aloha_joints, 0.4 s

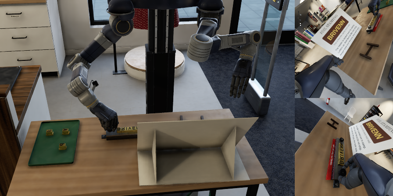R joints 81 47 -81 90 82 -81 -66, 421 -284 47, 0 2 -100, 36 93 2, 9, tips 15 31 124, 16 66 125, 7 45 63, -11 42 56, -22 42 51. L joints -17 86 100 129 -58 -114 -139, 318 300 162, 0 0 -100, -86 50 0, 96, tips 15 12 123, 21 -106 124, 4 -106 125, -13 -107 122, -28 -104 102. Torso joints 638. Base. Camera 1561 -200 927, -84 6 -54, 8 100 -1
[-0.294, 1.508, 1.737, 2.259, -1.009, -1.997, -2.431, 1.00, 0.015, 0.012, 0.123, 0.021, -0.106, 0.124, 0.004, -0.106, 0.125, -0.013, -0.107, 0.122, -0.028, -0.104, 0.102, 1.407, 0.828, -1.411, 1.574, 1.427, -1.414, -1.160, 0.10, 0.015, 0.031, 0.124, 0.016, 0.066, 0.125, 0.007, 0.045, 0.063, -0.011, 0.042, 0.056, -0.022, 0.042, 0.051, 0.638, 0.000, 0.000, 0.000]

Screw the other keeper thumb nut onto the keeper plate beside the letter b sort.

[-0.295, 1.510, 1.733, 2.259, -1.013, -1.998, -2.428, 1.00, 0.015, 0.012, 0.123, 0.021, -0.106, 0.124, 0.004, -0.106, 0.125, -0.013, -0.107, 0.122, -0.028, -0.104, 0.102, 1.647, 0.660, -1.528, 1.821, 1.056, -1.249, -0.626, 0.00, 0.016, 0.045, 0.120, 0.017, 0.054, 0.122, 0.007, 0.044, 0.064, -0.011, 0.043, 0.056, -0.022, 0.042, 0.050, 0.637, 0.000, 0.000, 0.000]
